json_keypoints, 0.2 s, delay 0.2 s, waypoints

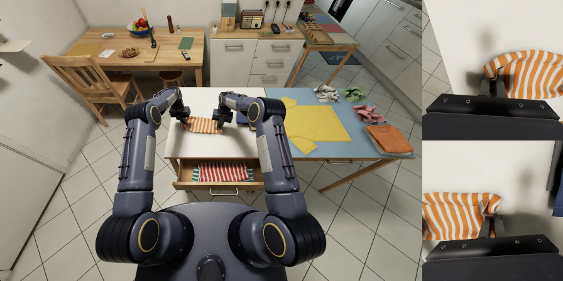R 643 -52 834, 2 13 -99, -12 -98 -13, 9. L 669 165 834, -2 -13 -99, -12 -98 13, 10. Base. Head 0 56. Camera 45 0 1571, 56 0 -83, 0 -100 0
{"right": {"points": [640.2, -67.3, 952.9, 644.7, -38.2, 835.7, 641.2, -66.3, 832.1]}, "left": {"points": [672.0, 180.0, 953.1, 667.2, 150.3, 836.0, 670.9, 179.5, 832.2]}, "base": [0.0, 0.0, 0.000], "head": [-0.001, 0.979]}

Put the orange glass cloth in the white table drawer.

{"right": {"points": [634.2, -67.5, 964.9, 637.8, -41.3, 847.2, 634.9, -65.1, 844.3]}, "left": {"points": [665.2, 179.1, 965.9, 661.2, 151.7, 848.4, 664.4, 176.4, 845.3]}, "base": [0.6, -0.6, 0.000]}
